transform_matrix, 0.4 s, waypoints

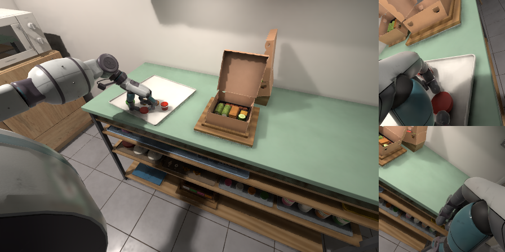R 522 -250 292, 1 0 -100, 93 38 1, 22, tips 21 36 153, 30 80 154, 6 79 154. L 538 678 10, 2 -3 -100, -72 69 -4, 21, tips 24 -29 133, 25 -87 135, 9 -54 83. Base. Head 44 44. Camera 216 57 538, 52 50 -69, 69 -72 0
right matrix: -0.375 0.927 0.006 0.522 0.927 0.375 0.002 -0.250 -0.001 0.006 -1.000 0.292; gripper: 0.022; thumb: 0.021 0.036 0.153; index: 0.030 0.080 0.154; middle: 0.006 0.079 0.154
left matrix: -0.691 -0.722 0.018 0.538 -0.723 0.691 -0.033 0.678 0.011 -0.036 -0.999 0.010; gripper: 0.021; thumb: 0.024 -0.029 0.133; index: 0.025 -0.087 0.135; middle: 0.009 -0.054 0.083
base: 0.000 0.000 0.000
head: 0.767 0.767

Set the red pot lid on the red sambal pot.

right thumb: 0.021 0.037 0.153
left matrix: -0.695 -0.719 -0.032 0.563 -0.715 0.694 -0.083 0.670 0.082 -0.035 -0.996 0.054; gripper: 0.006; thumb: 0.024 -0.031 0.132; index: 0.025 -0.085 0.134; middle: 0.009 -0.054 0.082
head: 0.766 0.766
